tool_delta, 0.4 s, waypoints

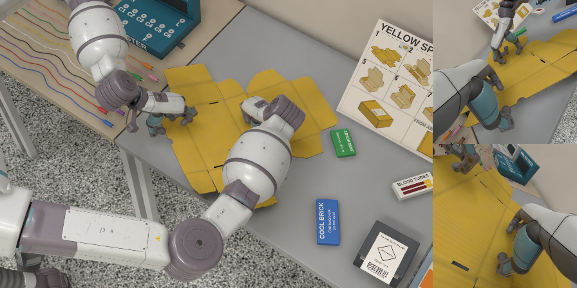R 107 1473 994, 1 100 1, -38 -1 92, 35, tips 22 20 139, 23 96 141, 8 54 93. L -123 1424 972, 7 100 3, -91 7 -40, 27, tips 24 -24 135, 25 -89 136, 8 -54 93. Base. Camera 1483, 0 84 54, 100 0 0

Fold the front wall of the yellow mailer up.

R501499517501501500503t501500501i499507502m500500499 L500444425500500500483t501491496i500500500m500500500 B500500500
